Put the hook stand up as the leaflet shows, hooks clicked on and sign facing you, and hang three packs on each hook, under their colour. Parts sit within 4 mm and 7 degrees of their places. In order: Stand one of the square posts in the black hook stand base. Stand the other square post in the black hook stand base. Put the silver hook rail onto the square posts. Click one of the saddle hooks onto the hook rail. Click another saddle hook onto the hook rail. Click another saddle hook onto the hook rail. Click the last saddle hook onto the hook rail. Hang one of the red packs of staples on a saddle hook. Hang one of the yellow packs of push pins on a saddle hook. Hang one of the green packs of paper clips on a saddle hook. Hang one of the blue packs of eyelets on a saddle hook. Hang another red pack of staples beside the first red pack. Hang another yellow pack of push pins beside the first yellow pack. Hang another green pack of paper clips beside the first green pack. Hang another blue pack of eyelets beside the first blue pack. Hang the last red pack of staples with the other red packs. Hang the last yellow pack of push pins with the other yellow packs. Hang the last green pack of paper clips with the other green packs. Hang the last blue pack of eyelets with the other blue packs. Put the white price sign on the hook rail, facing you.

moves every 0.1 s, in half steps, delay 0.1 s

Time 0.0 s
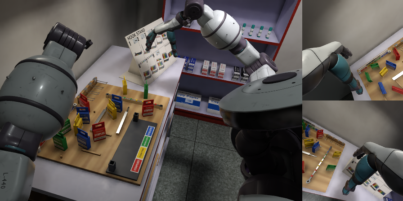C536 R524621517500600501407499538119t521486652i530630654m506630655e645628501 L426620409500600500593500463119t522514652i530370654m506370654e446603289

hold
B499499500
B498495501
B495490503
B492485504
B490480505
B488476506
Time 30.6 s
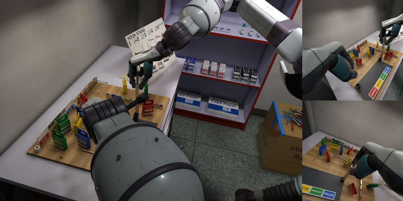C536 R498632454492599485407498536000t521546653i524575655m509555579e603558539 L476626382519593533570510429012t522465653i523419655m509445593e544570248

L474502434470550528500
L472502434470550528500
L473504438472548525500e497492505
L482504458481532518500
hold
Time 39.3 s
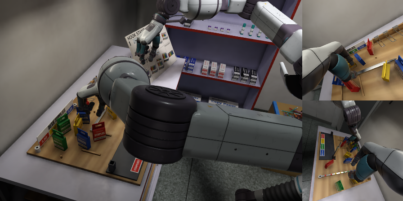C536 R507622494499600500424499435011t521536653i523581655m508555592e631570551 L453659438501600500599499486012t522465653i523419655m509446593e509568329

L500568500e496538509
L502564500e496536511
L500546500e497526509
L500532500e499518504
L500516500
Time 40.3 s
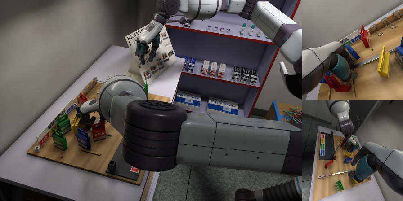C536 R507622494499600500424499435011t521536653i523581655m508555592e631569551 L453679438500600500599499486012t522465653i523419655m509446593e508578332

L498502500500502498500t500496500
Lt500496500i501505500
L500502500t500496500i501507499
Li501508499
L502502500t500496500
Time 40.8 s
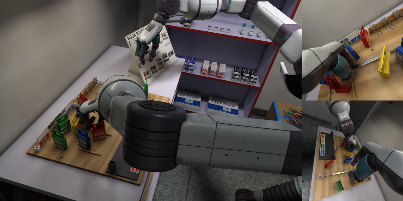C536 R507622494499600500424499435011t521536653i523581655m508555592e631569551 L452679438501600500599499485003t522459653i524426655m509446593e508578331

Lt500496500i500501499
Lt500496499i501507498
Lt501487495i503517494m500500497
Lt502479492i504526490m500501496
Lt503476491i505527489
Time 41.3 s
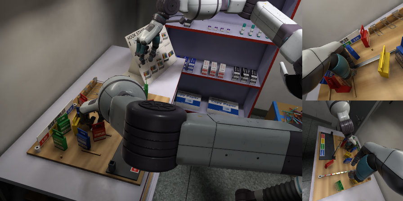C536 R507622494499600500424499435011t521536653i523581655m508555592e631569551 L453679438501600500599499485000t522457653i524428655m509446591e508578331

Lm500500496
R500500498t501499500 L502500500m500500496
R496488476487516496500t501496500i500503500 L502478500m500500496
R489472449470534493500 L502450500m500500496
R488460431460546491500e500490498 L500412500e506448487
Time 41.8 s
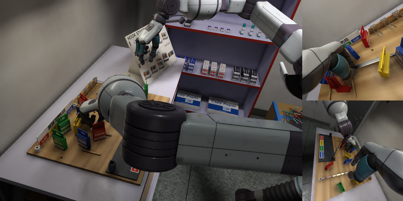C536 R506622493500600497421498438012t521535653i523581655m508555592e631569551 L453678438501600499599499485000t521456653i524428655m509446586e508578331

R489458427455548490500e504488499 L502388498m500500496e507436484
R489460427454548490500e504492499 L504376497502500500500e510428476
R489462429454550490500e504492499 L509380492504500499500t504476491m500499497e514438467
R489464427455550490500e506488499 L519396480514500498500e515452434
R489464427456548492500e504484497 L536418463525500493500e517472401
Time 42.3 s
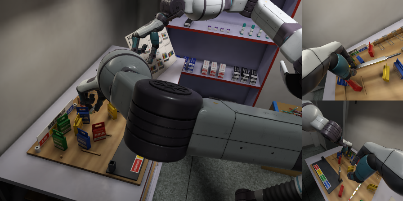C536 R503611471500590457402491482016t522532653i523583655m508555593e631567551 L454649437501600502599500485000t521456653i524429655m509446580e510563326

R491466426458546491500 L552448442539500491500m500499499e525486367
R493468428460544491500 L568474429547500490500e533512344
R494472432462542493500 L579494419554500486500e543546324
R492476434464538492500e483492495 L584502416558498485500e556574317
R491486439470534493500e473510497 L586506415560498485500e569586319
